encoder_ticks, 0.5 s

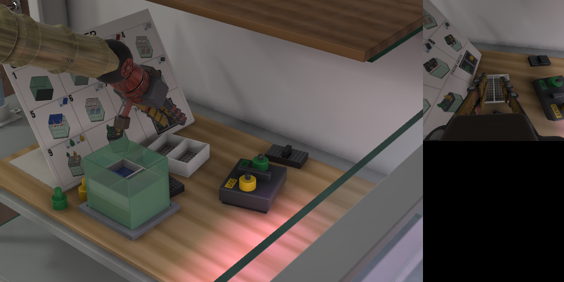R joints -21 10 21 87 4 18 -6, 750 279 984, 64 26 -72, 40 -92 2, 32. Torso joints 25. Base. Camera 23 -817 1681, 53 69 -50, 79 -61 0
1813,2163,2290,3033,2093,2255,1974,32,25,0,0,2048

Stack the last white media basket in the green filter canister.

1812,2211,2265,2983,2076,2347,1991,32,25,0,0,2048
